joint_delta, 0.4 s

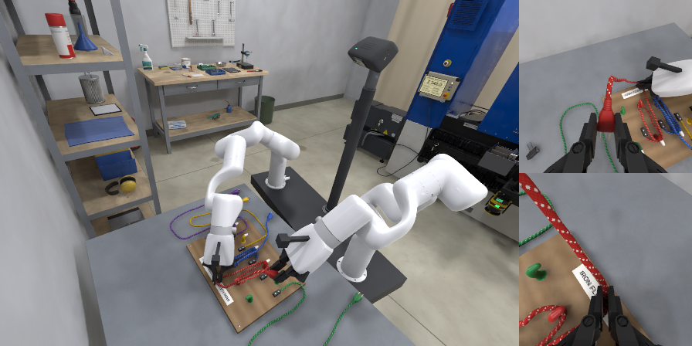R joints 14 55 38 79 -33 20 -5, 616 208 65, 29 54 -79, 88 -47 0, 6. L joints 21 -40 -30 150 -11 25 -13, 493 382 266, 67 -13 -74, -19 -98 0, 23. Camera 770 697 858, -41 -72 -56, -89 45 8

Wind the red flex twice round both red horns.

R575580488382500524477494 L430469500553476481511477
